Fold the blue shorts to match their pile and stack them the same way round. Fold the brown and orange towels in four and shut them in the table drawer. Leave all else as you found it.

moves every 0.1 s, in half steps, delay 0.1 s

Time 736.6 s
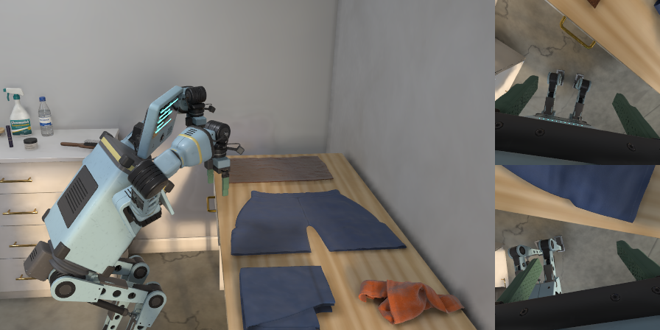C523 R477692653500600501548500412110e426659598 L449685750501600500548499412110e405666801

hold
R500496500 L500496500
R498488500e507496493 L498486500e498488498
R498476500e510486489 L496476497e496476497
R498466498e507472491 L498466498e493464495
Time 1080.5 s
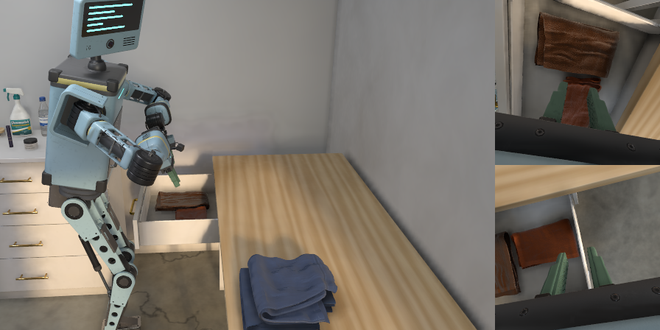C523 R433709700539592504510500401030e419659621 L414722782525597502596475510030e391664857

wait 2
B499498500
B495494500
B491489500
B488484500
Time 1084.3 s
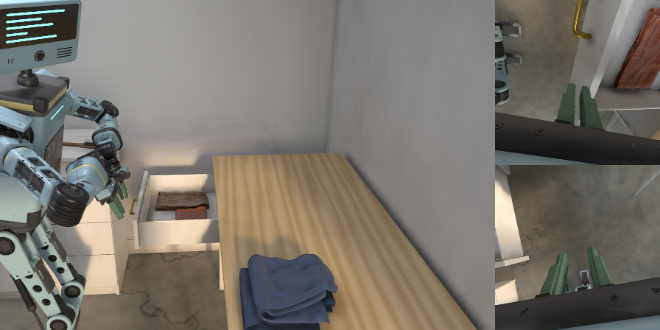C523 R393709633539592504510500401030e378659554 L375739721531595492595470510008e336666798

L513558530487504492500
L512554528489504492500
L505534519493504495500
L501512506496502497500
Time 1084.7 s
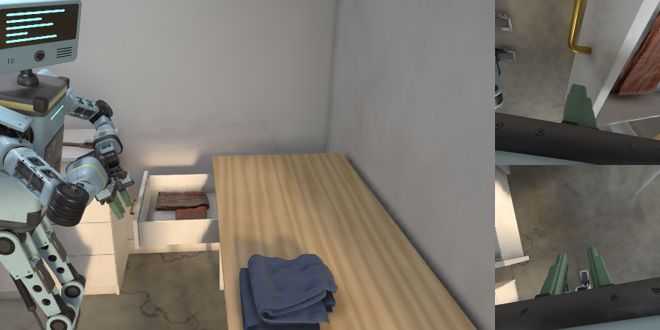C523 R393709633539592504510500401030e378659554 L377751727536592483593465509000e330666800

hold
hold
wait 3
L502498498
Le508496499
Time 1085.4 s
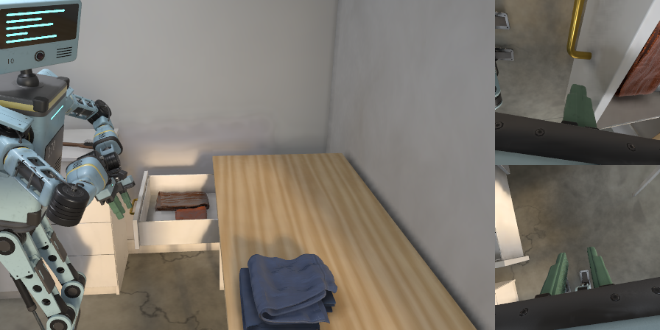C523 R393709633539592504510500401030e378659554 L377751728536591482593465509000e330666800

hold
hold
hold
L506502501
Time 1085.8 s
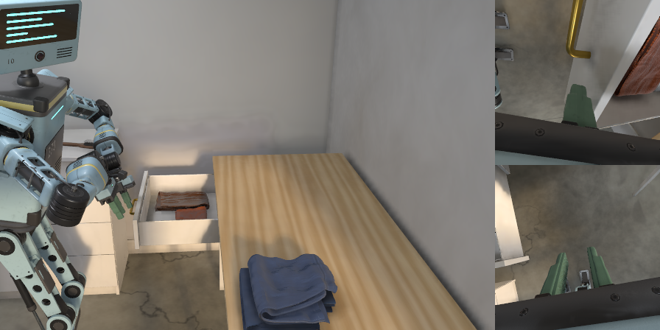C523 R393709633539592504510500401030e378659554 L378751727536591482593465509000e330666800

L514502500
L520502501
L520502503
L518502503
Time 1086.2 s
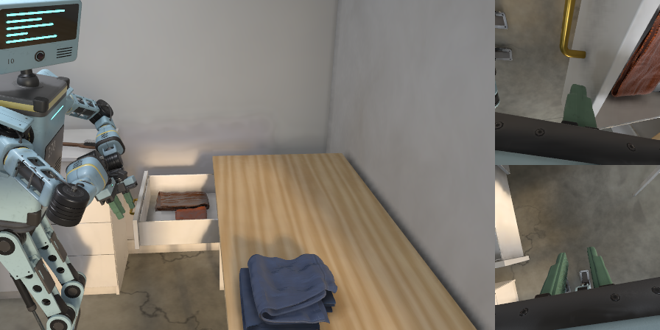C523 R393709633539592504510500401030e378659554 L381751728536591482593465509000e332666800

L520502501
L524502502500500498500
L536504504501500494500
L540504504501500492500
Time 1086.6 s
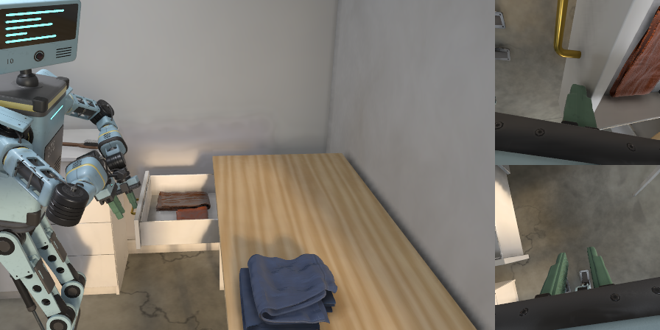C523 R392709633539592504510500401030e378659554 L385752728537591482593464509000e334666799

L542504505501500492500
L540504504501500492500
L542504505501500492500
L550504506502500490500
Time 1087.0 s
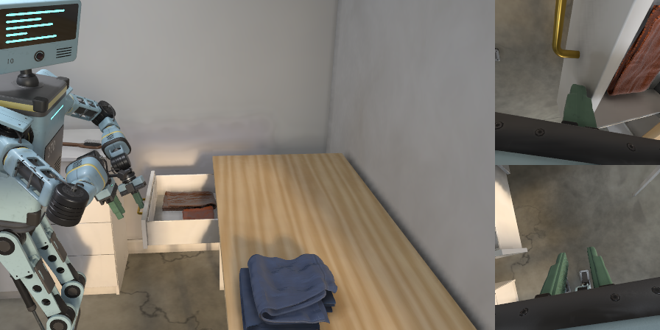C523 R392709633539592504510500401030e378659554 L392752729542589482591459509000e336667798

L558504505502500490500e520502489
L562504506500500488500e522502487
L562504506500500488500
L560502505502500488500
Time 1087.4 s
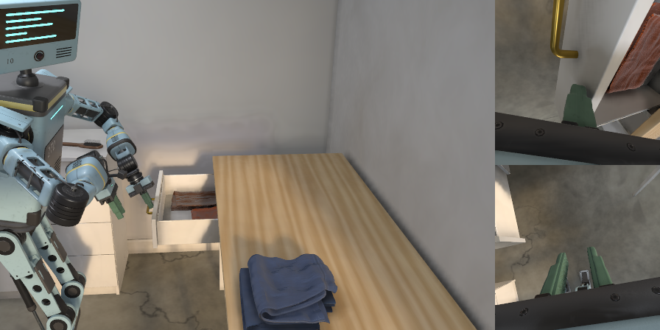C523 R392709633539592504510500401030e378659554 L403752730548586483588453509000e340667795

L562502508502500488500
L562502508502500488500
L562502508502500488500
L562502506502500488500
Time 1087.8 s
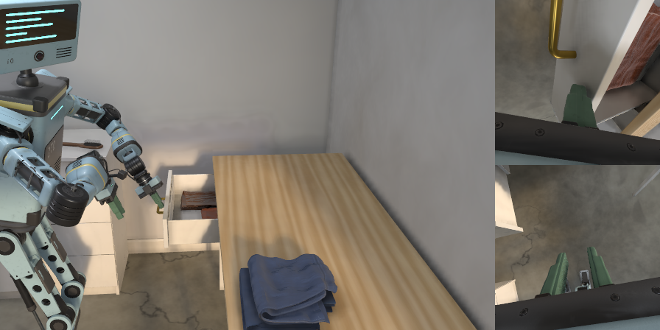C523 R392709633539592504510500401030e378659554 L415752731555582484584446508000e343669792

L562500506502500488500
L562500508502500488500
L560500507502500488500e523504481
L562500508502500488500
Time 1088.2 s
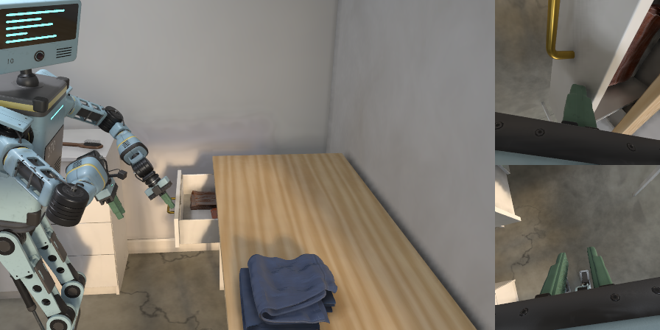C523 R392709633539592504510500401030e378659554 L427752732561578484579440508000e347671789

L562500508502500488500
L562500508500500488500
L560500507500500488500
L562500506502498488500e511524471
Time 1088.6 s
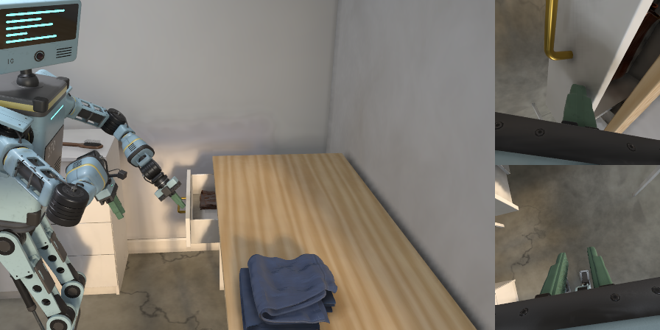C523 R392709633539592504510500401030e378659554 L438752733567573484574434508000e351673784

L560500505502498488500e505530470
L554500506502500490500e508524473
L548500505502500490500
L544498505501500492500
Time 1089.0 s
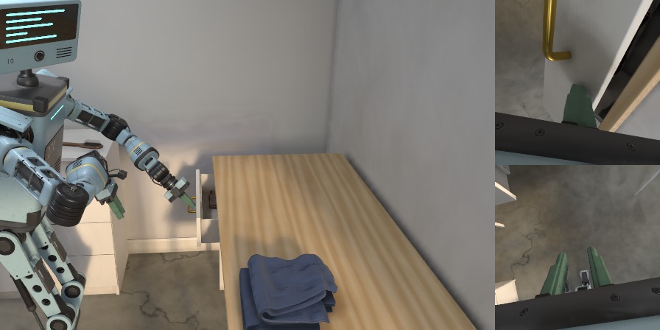C523 R392709633539592504510500401030e378659554 L449752734571568485570429507000e353677779

L544498505501500492500
L546498505501500492500
L546498505501500494500
L540498504501500496500
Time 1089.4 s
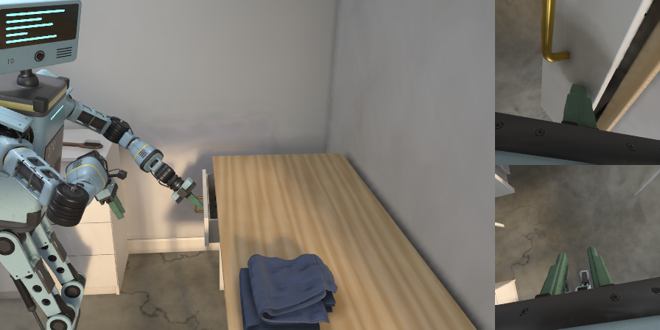C523 R392709633539592504510500401030e378659554 L457752735574565485567426507000e357678774

L534498503
L532500503e514504476
L530500505e512506476
L520498503e509502483
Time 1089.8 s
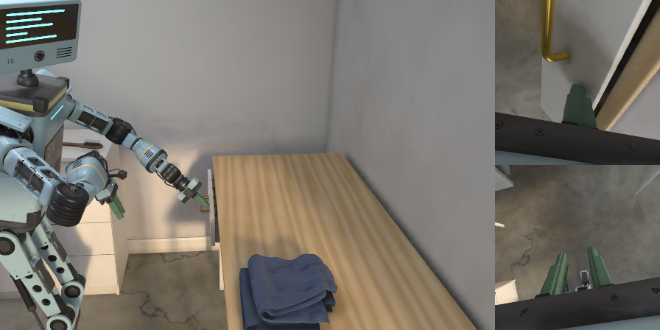C523 R392709633539592504510500401030e378659554 L463752736575565485566425507000e360678769

Le505500493
hold
hold
L514500502
L522500503501500496500
